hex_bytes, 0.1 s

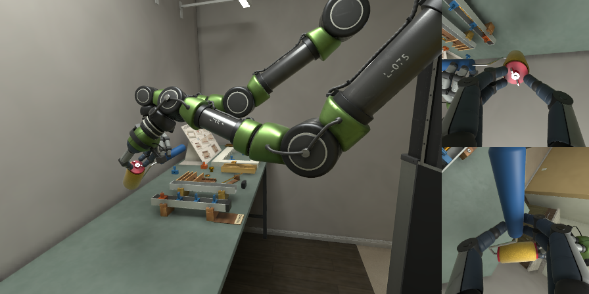R -210 227 871, 40 69 -60, 45 -72 -53, 22, tips 0 -21 144, 12 18 146, -12 18 146. L -257 207 734, -42 71 56, -69 15 -71, 26, tips 0 23 145, 12 -21 146, -12 -20 146. Base. Camera 507, -1 23 97, 100 4 0

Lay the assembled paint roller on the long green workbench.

80A7C1808800800800F228008008008008008008008008007FF8047DC800800800CB2800800800800800800800800800800800800
